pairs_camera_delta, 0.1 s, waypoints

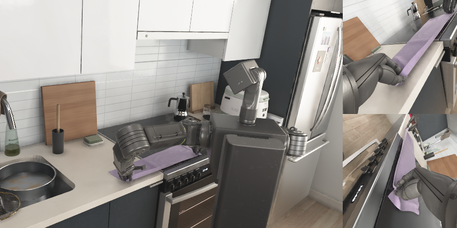R 146 216 1889, -24 82 53, -88 5 -48, 0, tips 13 34 104, 18 47 106, 4 45 105, -11 41 102, -24 42 92. L -189 297 1551, 8 82 57, 24 53 -81, 0, tips 12 -34 105, 18 -43 106, 4 -41 105, -11 -41 102, -24 -42 92. Camera 1739, 11 -94 -33

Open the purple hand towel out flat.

R: position x=+4 y=+2 z=+2 rotation rx=+0.1 ry=+0.1 rz=-0.4 grip=+26 thumb thumb_x=+0 thumb_y=-15 thumb_z=+1 index index_x=+0 index_y=+12 index_z=+0 middle middle_x=+0 middle_y=+14 middle_z=+0 ring ring_x=-1 ring_y=+18 ring_z=+1 little little_x=+0 little_y=+19 little_z=+0 | L: position x=+1 y=+1 z=-2 rotation rx=+0.3 ry=+0.3 rz=-0.1 grip=+26 thumb thumb_x=+0 thumb_y=+15 thumb_z=+0 index index_x=+0 index_y=-17 index_z=+0 middle middle_x=+0 middle_y=-18 middle_z=+0 ring ring_x=-1 ring_y=-17 ring_z=+0 little little_x=+0 little_y=-18 little_z=+1
